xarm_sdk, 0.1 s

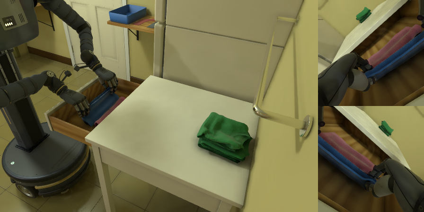R 440 -40 734, 27 1 -96, 96 3 27, 5, tips 16 39 123, 21 58 125, 4 59 125, -12 54 122, -27 56 109. L 457 164 733, 27 -5 -96, -95 17 -27, 4, tips 16 -39 123, 20 -58 125, 4 -58 124, -12 -53 122, -27 -56 109. Base. Camera 1050 -684 1422, -27 74 -61, 93 36 4
right.set_servo_cartesian([440.4, -40.3, 734.0, 164.4, 0.1, 91.6])
right.set_gripper_position(42)
right.move_thumb(16.3, 38.6, 123.0)
right.move_index(21.5, 57.9, 125.1)
right.move_middle(4.1, 58.9, 124.7)
right.move_ring(-12.4, 53.8, 122.0)
right.move_little(-27.2, 55.6, 109.4)
left.set_servo_cartesian([456.6, 163.9, 733.2, -164.3, 0.0, -100.4])
left.set_gripper_position(38)
left.move_thumb(15.9, -38.9, 122.9)
left.move_index(20.5, -58.2, 125.1)
left.move_middle(3.8, -58.2, 124.4)
left.move_ring(-12.3, -53.1, 121.7)
left.move_little(-27.4, -55.6, 108.8)
base.move(0.0, 0.0, 0.0)

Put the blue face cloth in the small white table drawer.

right.set_servo_cartesian([434.3, -39.8, 730.3, 168.0, 0.1, 91.6])
right.set_gripper_position(0)
right.move_thumb(17.0, 49.8, 118.7)
right.move_index(20.5, 50.4, 122.3)
right.move_middle(4.4, 55.8, 123.3)
right.move_ring(-12.4, 54.0, 122.0)
right.move_little(-27.3, 55.8, 109.4)
left.set_servo_cartesian([450.1, 165.3, 728.5, -168.2, 0.3, -100.4])
left.set_gripper_position(0)
left.move_thumb(16.2, -49.2, 119.4)
left.move_index(20.1, -49.9, 122.3)
left.move_middle(4.3, -55.8, 123.5)
left.move_little(-27.3, -56.4, 108.8)
base.move(0.1, 0.0, 0.0)
